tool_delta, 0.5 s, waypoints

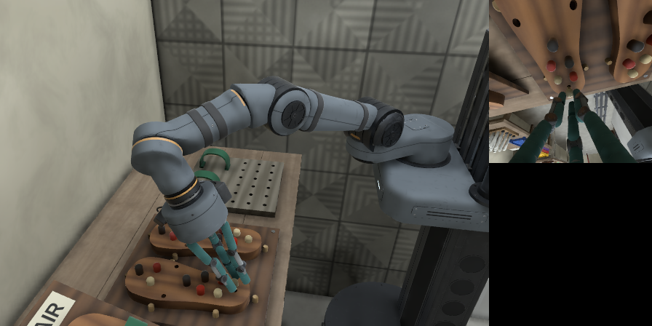R -18 589 519, 41 91 -8, -26 20 94, 19. Camera 648, 0 54 84, 100 0 0

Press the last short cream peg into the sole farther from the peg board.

R502501504500500500496
